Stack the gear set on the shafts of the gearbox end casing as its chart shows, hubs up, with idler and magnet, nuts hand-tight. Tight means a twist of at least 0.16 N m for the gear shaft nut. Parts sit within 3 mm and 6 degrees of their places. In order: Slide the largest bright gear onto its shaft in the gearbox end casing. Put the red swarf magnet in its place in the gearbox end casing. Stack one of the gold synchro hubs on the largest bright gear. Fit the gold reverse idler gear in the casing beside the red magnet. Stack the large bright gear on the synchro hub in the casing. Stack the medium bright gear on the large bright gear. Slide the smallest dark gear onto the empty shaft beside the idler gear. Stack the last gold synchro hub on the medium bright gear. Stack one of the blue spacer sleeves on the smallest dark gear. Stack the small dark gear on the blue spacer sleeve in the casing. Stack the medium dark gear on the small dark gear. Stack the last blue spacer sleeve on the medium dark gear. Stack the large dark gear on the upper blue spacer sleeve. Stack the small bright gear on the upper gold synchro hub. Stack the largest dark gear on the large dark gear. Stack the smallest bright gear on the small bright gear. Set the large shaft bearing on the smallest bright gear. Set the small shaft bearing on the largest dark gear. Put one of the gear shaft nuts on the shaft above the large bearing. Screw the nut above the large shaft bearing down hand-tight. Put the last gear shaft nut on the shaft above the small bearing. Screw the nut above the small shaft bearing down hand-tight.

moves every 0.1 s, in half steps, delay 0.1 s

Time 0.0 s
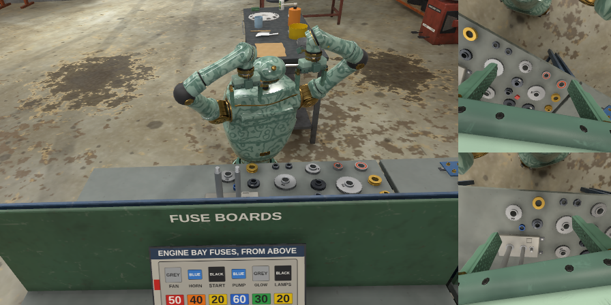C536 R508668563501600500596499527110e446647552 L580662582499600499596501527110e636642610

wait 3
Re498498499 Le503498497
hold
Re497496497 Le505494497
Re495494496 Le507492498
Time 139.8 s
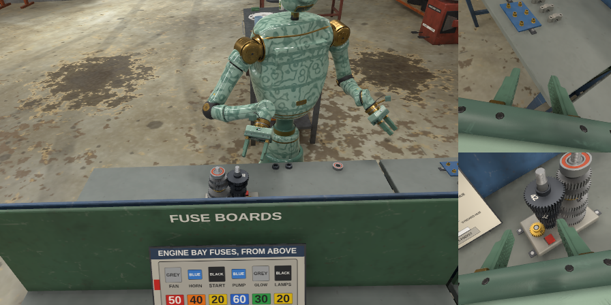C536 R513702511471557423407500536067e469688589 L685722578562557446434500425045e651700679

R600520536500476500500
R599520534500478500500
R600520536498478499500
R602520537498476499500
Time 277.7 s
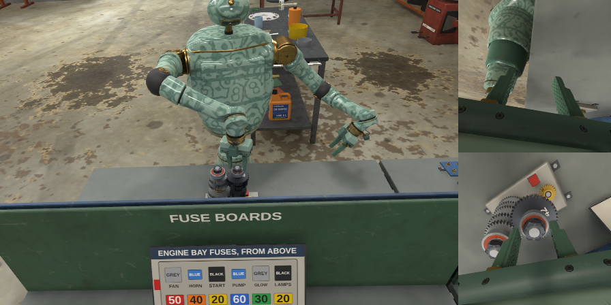C536 R495698491500600500598500478045e433614511 L609735562443582506490500401057e605686622

R500500500500394500500e490526497
R500500500500396500500
R499500502500396500500
R499500502500396500500
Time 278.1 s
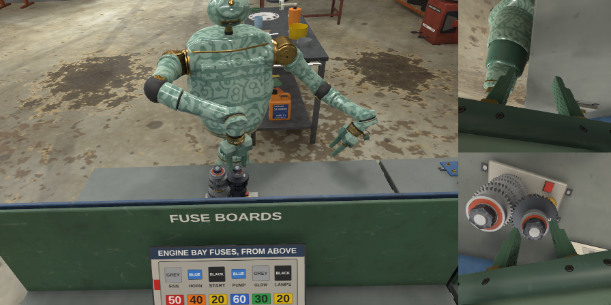C536 R495698491500600500577500564045e429622510 L609735562443582506490500401057e605686622

R500500500500398500500
R500500500500398500500
R500500500497396500500
R499498502497396500500
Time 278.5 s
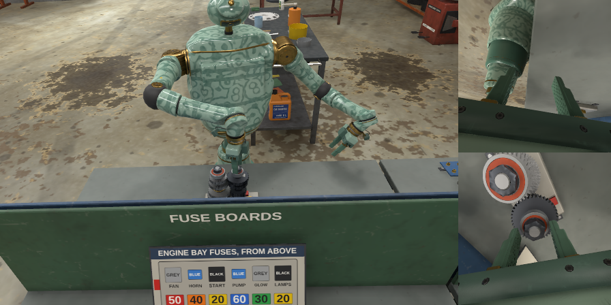C536 R494699491500600500518500598045e428627510 L609735562443582506490500401057e605686622

R499498502500396500500
R500500500500396500500
R500500500500396500500
R500500500498396499500e499518502
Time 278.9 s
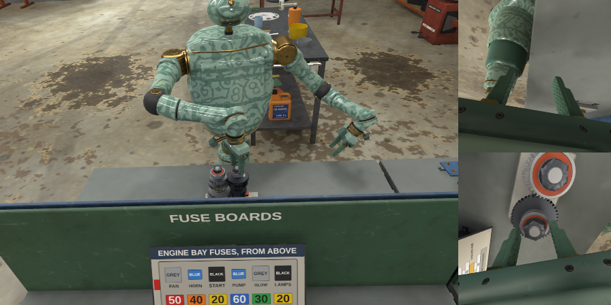C536 R494698491500600500441500581045e427633510 L609735562443582506490500401057e605686622

R500500500498398499500
R499500502500396500500
R499498502497394500500
R500498500498396499500
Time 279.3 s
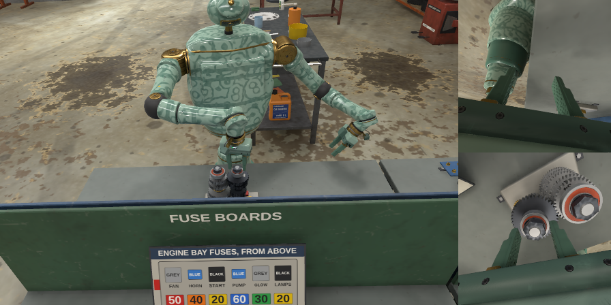C536 R494698490500600500401500514045e427638511 L609735562443582506490500401057e605686622

R500500500500396500500
R500500500498396499500
R499500502498394499500
R499500502500420500500
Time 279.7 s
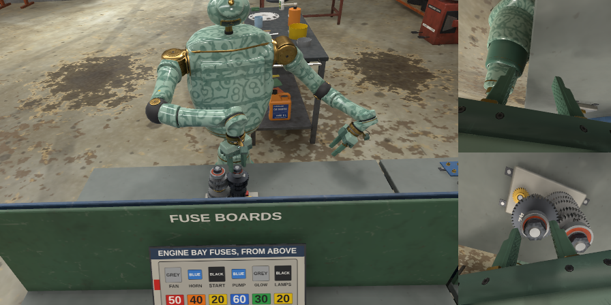C536 R494698490500600500421500438045e426643512 L609735562443582506490500401057e605686622

R500500500500464500500
hold
hold
R499498502500500500460
